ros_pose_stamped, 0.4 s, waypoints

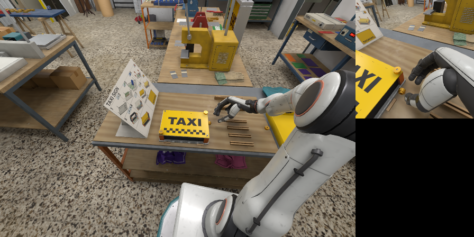R 575 34 88, -20 52 -83, 95 33 -2, 34, tips 21 39 177, 33 94 179, 9 95 178, -14 57 94, -30 56 85. Base. Head 11 51. Camera 17 171 708, 62 13 -78, 20 -98 0
pose: {position: {x: 0.5751, y: 0.0340, z: 0.0877}, orientation: {x: -0.558, y: -0.777, z: -0.162, w: 0.242}}
gripper: {position: 0.0341}
thumb: {thumb_x: 0.0214, thumb_y: 0.0389, thumb_z: 0.1767}
index: {index_x: 0.0334, index_y: 0.0941, index_z: 0.1786}
middle: {middle_x: 0.0091, middle_y: 0.0945, middle_z: 0.1784}
ring: {ring_x: -0.0137, ring_y: 0.0568, ring_z: 0.0936}
little: {little_x: -0.0303, little_y: 0.0555, little_z: 0.0850}
base: {forward: 0.0000, left: 0.0000, turn_left: 0.000}
head: {pan: 0.200, tilt: 0.887}

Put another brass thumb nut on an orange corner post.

pose: {position: {x: 0.5772, y: 0.0333, z: 0.0735}, orientation: {x: -0.536, y: -0.788, z: -0.168, w: 0.252}}
thumb: {thumb_x: 0.0208, thumb_y: 0.0385, thumb_z: 0.1767}
index: {index_x: 0.0333, index_y: 0.0941, index_z: 0.1786}
middle: {middle_x: 0.0091, middle_y: 0.0946, middle_z: 0.1783}
ring: {ring_x: -0.0137, ring_y: 0.0569, ring_z: 0.0933}
little: {little_x: -0.0301, little_y: 0.0555, little_z: 0.0851}
base: {forward: 0.0000, left: -0.0001, turn_left: 0.000}
